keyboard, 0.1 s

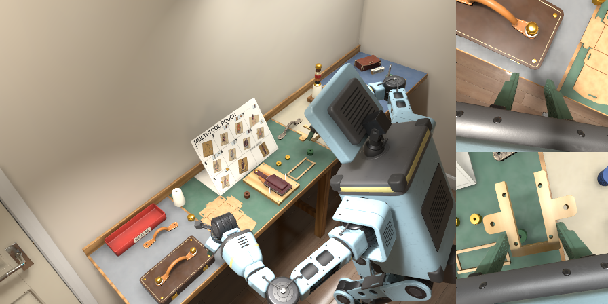R 293 1309 1477, -25 94 24, 73 2 69, 75. L -192 1282 838, -30 94 19, 55 0 84, 41. Base. Camera 2213, -7 68 73, 99 11 0

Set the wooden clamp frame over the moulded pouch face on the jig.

R> a11 s19 x10
